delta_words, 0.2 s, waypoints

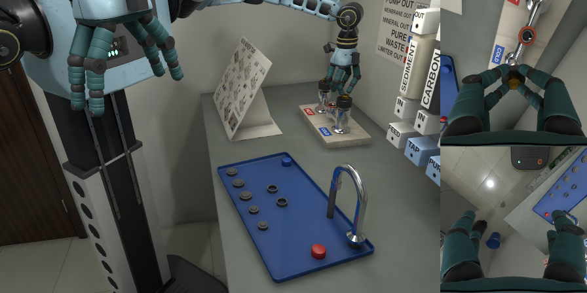R -126 141 411, 0 100 0, 61 0 79, 112, tips 19 -66 131, 19 66 131, -19 66 131, -19 -66 131. L 359 413 1013, 0 100 0, 90 0 44, 11, tips 19 14 131, 19 -13 131, -19 -14 131, -19 14 131. Base. Camera 586, -4 51 86, 100 7 0

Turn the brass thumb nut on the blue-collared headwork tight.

R right 0 L left 8 near 8 ccw 36 open 1t500500500i500500500m500500500r500500500 B500500500
